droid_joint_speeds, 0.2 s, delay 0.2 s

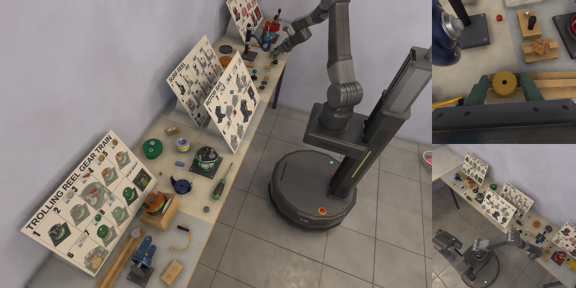R joints 53 49 78 60 36 88, 497 -450 832, 69 -7 -72, -11 -99 0, 54. Torso joints 394. Base. Camera 228 1155 1822, 24 -59 -77, -92 -39 0

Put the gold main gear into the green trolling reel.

[0.00, 0.00, 0.01, 0.05, -0.03, -0.07, 0.87, 0.000, 0.000, 0.000, 0.00]
